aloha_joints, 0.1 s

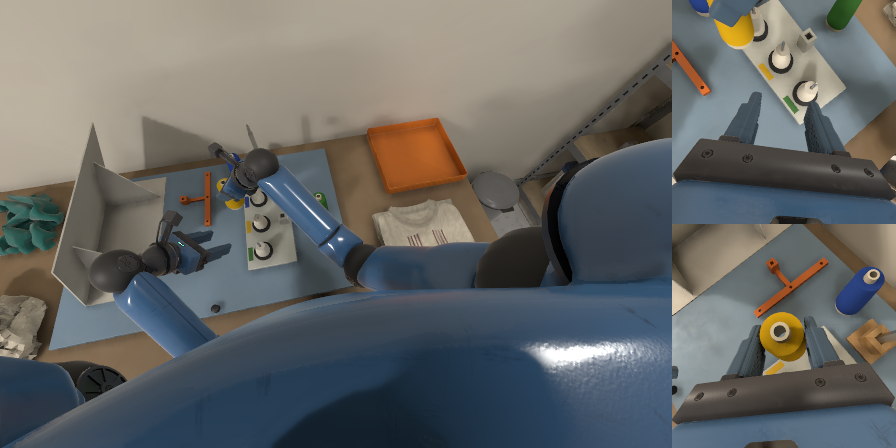R joints -34 22 94 17 -76 159, 548 184 173, 37 57 -73, 84 -55 0, 49. L joints 26 -11 137 40 -109 124, 389 226 174, 42 -49 -77, -76 -65 0, 54. Torso joints 666. Base. Camera 79 0 792, 41 -12 -90, -27 -96 1
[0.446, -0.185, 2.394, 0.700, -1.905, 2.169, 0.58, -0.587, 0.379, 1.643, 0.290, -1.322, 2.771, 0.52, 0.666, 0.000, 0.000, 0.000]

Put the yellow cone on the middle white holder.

[0.445, -0.185, 2.394, 0.699, -1.905, 2.169, 0.58, -0.565, 0.301, 1.833, 0.315, -1.442, 2.770, 0.45, 0.666, 0.000, 0.000, 0.000]
